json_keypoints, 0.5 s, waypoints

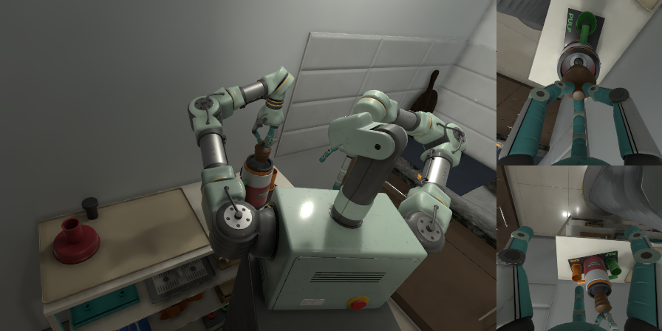R 340 -162 1147, 0 0 -100, 0 100 0, 142, tips 0 -82 147, 71 41 147, -71 41 147. L 538 60 1113, 0 0 -100, 10 100 0, 14, tips 0 14 146, 14 -8 146, -13 -8 146. Base. Camera -342 305 1672, 78 -18 -60, -10 -98 17
{"right": {"points": [339.6, -162.0, 1266.7, 339.4, -242.7, 1146.5, 339.8, -80.6, 1146.9], "thumb": [0.0, -81.8, 146.7], "index": [70.7, 40.8, 146.7], "middle": [-70.7, 40.8, 146.7]}, "left": {"points": [537.3, 59.6, 1232.7, 539.3, 76.7, 1112.8, 536.0, 43.2, 1112.7], "thumb": [0.0, 13.6, 146.1], "index": [13.5, -8.2, 146.0], "middle": [-13.0, -7.8, 145.7]}, "base": [0.0, 0.0, 0.000]}

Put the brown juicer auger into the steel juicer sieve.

{"right": {"points": [339.5, -161.9, 1266.7, 339.2, -242.8, 1146.6, 339.7, -80.7, 1146.9]}, "left": {"points": [537.1, 61.1, 1197.3, 538.4, 71.4, 1077.4, 536.4, 51.5, 1077.3], "thumb": [0.0, -1.0, 138.4], "index": [-4.4, 2.7, 135.1], "middle": [5.0, 3.0, 133.8]}, "base": [-0.1, 0.0, 0.000]}
